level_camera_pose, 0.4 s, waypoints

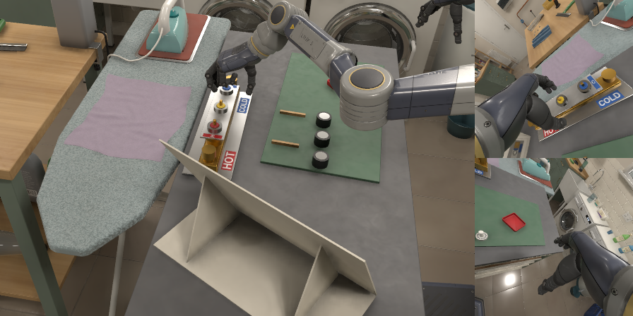R 562 692 1293, 0 100 0, -67 0 74, 96, tips 15 -12 123, 21 106 124, 4 106 125, -13 107 122, -28 104 102. L 11 753 1089, -3 100 0, 98 3 -17, 68, tips 15 -5 124, 24 -88 126, 6 -89 125, -10 -40 66, -21 -39 59. Base. Camera 893, 2 67 74, 100 -3 0
R640673573500600500433500574096t500500500i500500500m500500500r500500500l500500500 L503688522497600500598503483068t500500500i500500500m500500500r500500500l500500500 B500500500

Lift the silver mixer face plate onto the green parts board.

L496700521496600501598504483068t500499500
